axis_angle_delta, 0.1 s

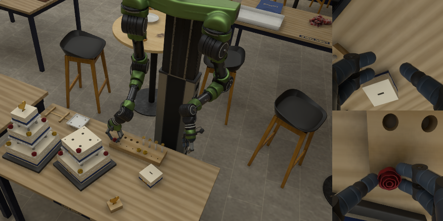R 270 -256 780, 8 1 -100, -14 99 0, 21, tips 0 -19 145, 12 19 146, -12 19 147. L 271 228 950, 0 -1 -100, 74 68 -1, 30, tips 0 24 145, 12 -23 146, -12 -23 147. Base. Camera 1471 528 2293, -70 -26 -66, -41 91 7

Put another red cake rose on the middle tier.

right position: 0.1 -0.1 2.5; gripper: 0.7; thumb: 0.0 0.8 -0.2; index: 0.0 -0.6 -0.2; middle: 0.0 -0.6 -0.2
left position: 0.0 0.0 0.0; gripper: 3.0; thumb: 0.0 0.0 0.0; index: 0.0 0.0 0.0; middle: 0.0 0.0 0.0
